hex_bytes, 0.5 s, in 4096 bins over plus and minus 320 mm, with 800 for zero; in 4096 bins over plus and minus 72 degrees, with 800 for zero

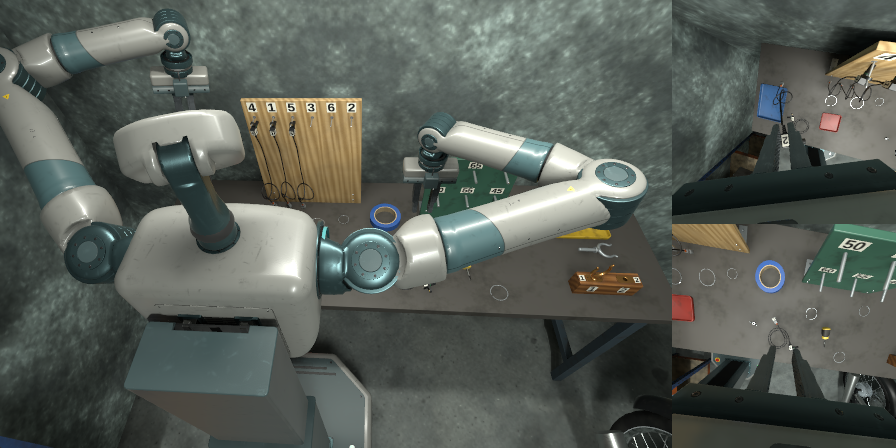R 200 825 676, 0 100 0, 100 0 -6, 30. L -428 652 836, -19 98 -4, 95 19 26, 14. Base. Camera 1131, -4 80 60, 100 5 0

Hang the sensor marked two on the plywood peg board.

801801801800800800C386B7B4C7CC7FE74B55BFFF800800800
